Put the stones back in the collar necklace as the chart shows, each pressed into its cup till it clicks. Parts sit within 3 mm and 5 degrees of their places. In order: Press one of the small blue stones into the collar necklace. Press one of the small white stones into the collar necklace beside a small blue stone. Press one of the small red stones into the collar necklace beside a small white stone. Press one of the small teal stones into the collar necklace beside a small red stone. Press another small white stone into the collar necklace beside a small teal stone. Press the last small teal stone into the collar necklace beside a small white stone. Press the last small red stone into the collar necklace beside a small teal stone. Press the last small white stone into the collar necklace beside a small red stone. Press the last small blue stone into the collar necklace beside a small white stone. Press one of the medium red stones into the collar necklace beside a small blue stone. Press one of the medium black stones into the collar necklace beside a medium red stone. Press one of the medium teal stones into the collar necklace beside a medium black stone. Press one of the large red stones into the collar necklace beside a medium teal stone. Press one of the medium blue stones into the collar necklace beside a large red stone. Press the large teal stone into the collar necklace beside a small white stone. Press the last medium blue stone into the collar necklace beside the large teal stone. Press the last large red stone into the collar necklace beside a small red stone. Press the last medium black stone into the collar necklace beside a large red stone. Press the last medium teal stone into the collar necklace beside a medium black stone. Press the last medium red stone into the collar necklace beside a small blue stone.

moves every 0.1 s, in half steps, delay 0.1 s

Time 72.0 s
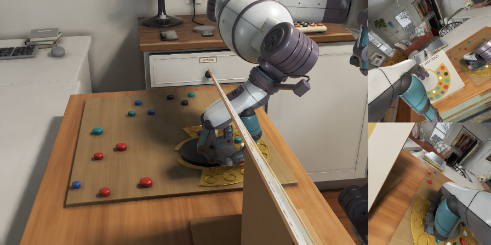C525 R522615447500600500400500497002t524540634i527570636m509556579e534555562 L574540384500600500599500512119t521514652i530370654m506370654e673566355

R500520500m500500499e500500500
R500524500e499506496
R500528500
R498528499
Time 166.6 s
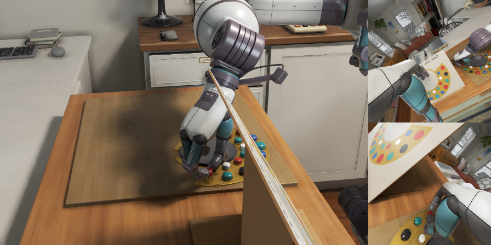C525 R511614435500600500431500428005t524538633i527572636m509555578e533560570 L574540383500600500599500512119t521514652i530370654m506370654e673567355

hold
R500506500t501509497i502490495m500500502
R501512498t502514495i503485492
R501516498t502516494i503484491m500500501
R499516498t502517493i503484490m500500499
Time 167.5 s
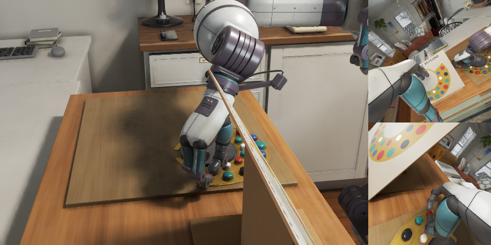C525 R511617435499600499431499428003t522540633i535570635m509555579e533563570 L575540384500600500599500512119t521514652i530370654m506370654e673566355

R499516498i495487493
R499506498
R498504499
Ri502484491
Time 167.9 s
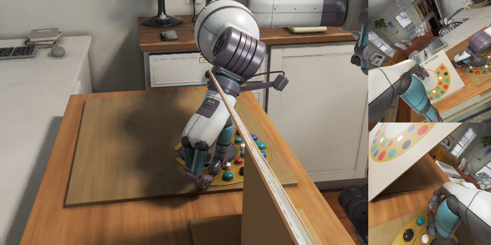C525 R512617434500600499431499427004t518539633i529571636m509555579e533563570 L575540384500600500599500512119t521514652i530370654m506370654e673567355

R495504505
hold
Ri494489493
Rt503512495i497496499
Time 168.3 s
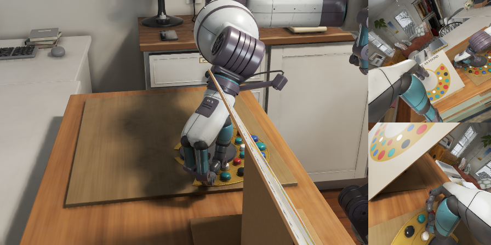C525 R511617436500600500431500428000t523546631i533560630m509555579e533563570 L574540384500600500599500512119t521514652i530370654m506370654e673567355

Ri498494498
Rt501497503i499504504m500499510
Rt501500501i499501502m500499513
Rt501499501i499503502
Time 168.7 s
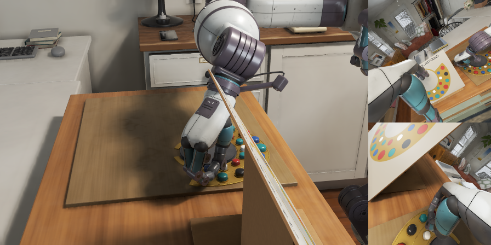C525 R512617435500600500431500428000t523547631i529562633m509555581e533563570 L575540383500600500599500512119t521514652i530370654m506370654e673566355

R496498501t501495500i498511502m500500503
R496490501t501488501i498518502m500500502e500488500
R496478501t501487502i497521502e501482498
R497462510500502500500t501489503i498517501e501474504
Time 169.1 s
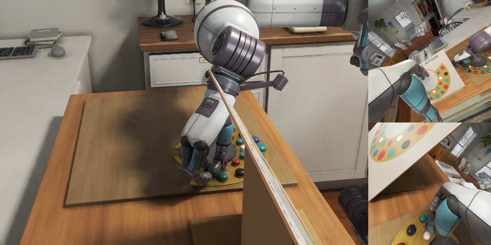C525 R511616435500600500431500428001t524541633i527571634m509554591e533562570 L574540383500600500599500512119t521514652i530370654m506370654e673567355

R503446521500506500500t500495500i499508500e501468519
R502440546500510500500i500502500e501466537
R504444571500512500500i500499500e502464565
R500454595501514498500e504468582
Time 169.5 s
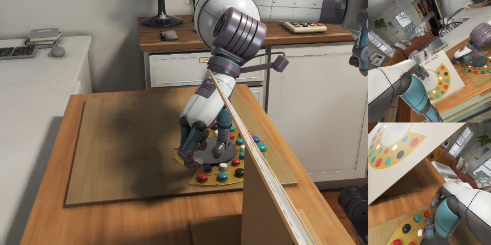C525 R511607439499600500429499430018t524531634i525587635m509554593e533556574 L574540383500600500599500512119t521514652i530370654m506370654e673567355

R502460604501514498500i500499500e507472593
R503468606501514498500
R504468604502514499500
R504468604502516499500e517480587
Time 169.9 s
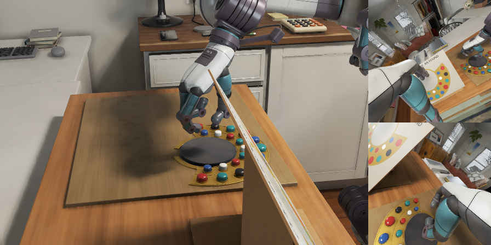C525 R512599459499600499422499437018t524531633i525585635m509554593e534551592 L574540384500600500599500512119t521514652i530370654m506370654e673567355

R502468604502516499500e521478588
R503468606501514498500e526478591
R503468606502514499500
R503470598502514499500
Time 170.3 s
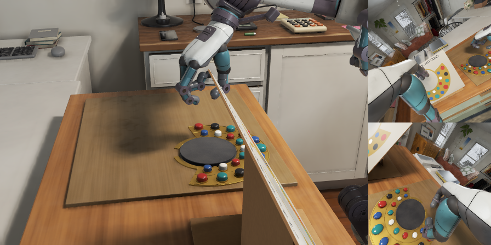C525 R512592479499600499416499446018t524531633i525585635m509554593e538548610 L574540383500600500599500512119t521514652i530370654m506370654e673567355

R502476581502512499500
R500482562502508499500
R499488543502506499500
R502492525e511490521
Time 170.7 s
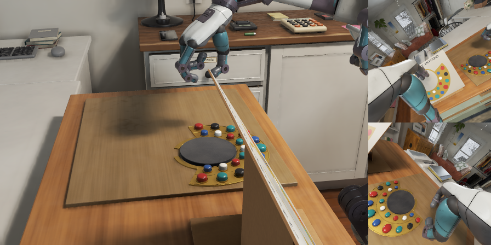C525 R513587497500600499412499453018t524531633i525585635m509554593e543547624 L574540384499600500599500512119t521514652i530370654m506370654e673567355

R500496515500502500500
hold
hold
hold
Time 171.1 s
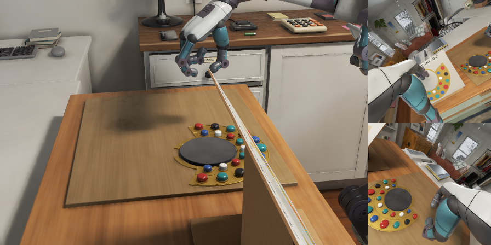C525 R513586500500600500411499454018t524531633i525585635m509554593e545546628 L574540384500600500599500512119t521514652i530370654m506370654e673567355

hold
hold
hold
hold
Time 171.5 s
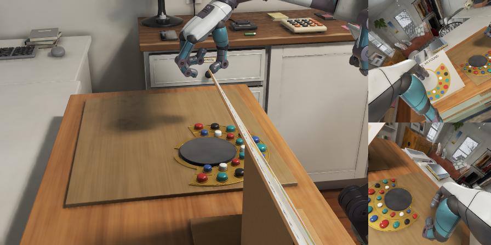C525 R513586500500600500411500454018t524531633i525585635m509554593e545546628 L574540383500600500599500512119t521514652i530370654m506370654e673567355

hold
hold
hold
hold
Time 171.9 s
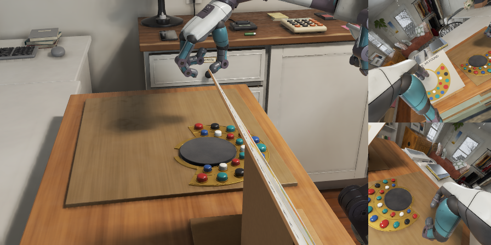C525 R513586500500600500411500454018t524531633i525585635m509554593e545546628 L574540384500600500599500512119t521514652i530370654m506370654e673567355

hold
hold
hold
hold
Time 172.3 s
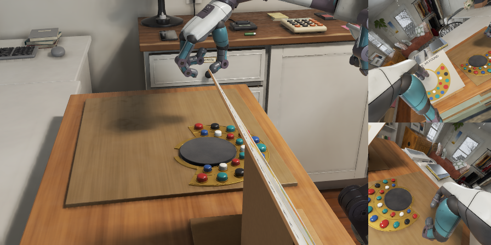C525 R513586500500600500411500454018t524531633i525585635m509554593e545546628 L574540384500600500599500512119t521514652i530370654m506370654e673567355

done
